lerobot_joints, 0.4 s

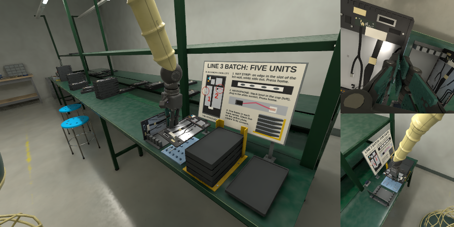R joints 130 -3 -3 108 32 -22 -18, 712 -204 161, 4 12 -99, 20 97 13, 6. Torso joints 726. Camera 192 -614 503, 71 57 -41, 59 -80 -9
{"j1.pos": 129.8, "j2.pos": -2.9, "j3.pos": -3.4, "j4.pos": 108.5, "j5.pos": 31.8, "j6.pos": -21.9, "j7.pos": -17.7, "grip.pos": 5, "t1.pos": 726.4}

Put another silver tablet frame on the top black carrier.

{"j1.pos": 128.8, "j2.pos": -3.6, "j3.pos": -10.3, "j4.pos": 110.2, "j5.pos": 27.4, "j6.pos": -20.5, "j7.pos": -17.5, "grip.pos": 0, "t1.pos": 726.7}
